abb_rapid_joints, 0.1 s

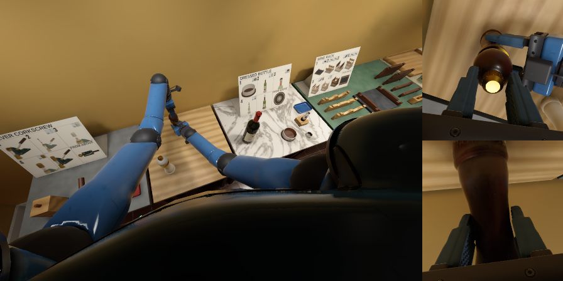R joints -26 25 46 -2 -11 3, 685 74 95, 79 37 -50, -42 91 1, 46. L joints -13 50 45 0 -95 121, 686 74 219, 0 0 -100, -95 -31 0, 36. Torso joints 830. Base. Camera 92 -17 897, 45 -12 -88, -26 -97 0
T_ROB_R: MoveAbsJ [-25.7,25.1,46.3,-2.0,-11.2,2.6], vmax, fine, tool0;
T_ROB_R: g_MoveTo 46.3;
T_ROB_L: MoveAbsJ [-13.1,50.4,44.6,0.1,-95.0,121.2], vmax, fine, tool0;
T_ROB_L: g_MoveTo 36.2;
Set_torso [830.5];
Set_base [0.0,0.0,0.0];

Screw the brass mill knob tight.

T_ROB_R: MoveAbsJ [-25.8,25.3,45.8,-2.1,-11.0,2.6], vmax, fine, tool0;
T_ROB_R: g_MoveTo 36.8;
T_ROB_L: MoveAbsJ [-13.1,50.5,44.4,0.1,-94.9,148.0], vmax, fine, tool0;
T_ROB_L: g_MoveTo 0.2;
